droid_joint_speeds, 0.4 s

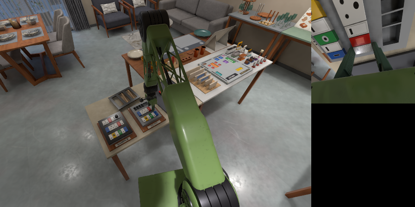R joints -6 62 112 -2 6 75, 783 75 42, 0 0 -100, 92 39 0, 48. Torso joints 869. Head -11 49. Camera 17 181 987, 65 -12 -75, -18 -98 0

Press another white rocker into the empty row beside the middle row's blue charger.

[0.01, -0.03, 0.01, 0.01, 0.02, -0.03, 0.43, 0.001, 0.00, 0.00]
